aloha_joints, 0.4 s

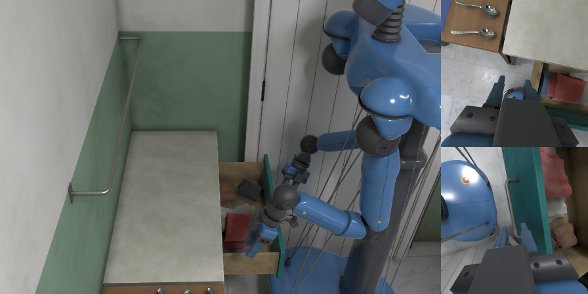R joints 7 -50 127 24 -58 -109, 210 -153 724, 38 30 -88, 92 -1 39, 28. L joints 1 -16 139 -3 -99 -2, 393 235 870, 41 7 -91, 3 -100 -6, 41. Torso joints 626. Base. Camera 543 1187 2014, -4 -79 -62, -100 4 2
[0.021, -0.282, 2.428, -0.060, -1.721, -0.028, 0.44, 0.119, -0.873, 2.210, 0.419, -1.011, -1.909, 0.30, 0.626, 0.000, 0.000, 0.000]

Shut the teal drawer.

[0.021, -0.282, 2.428, -0.060, -1.721, -0.028, 0.44, -0.060, -0.819, 2.078, 0.449, -0.852, -1.816, 0.27, 0.626, 0.000, 0.000, 0.000]
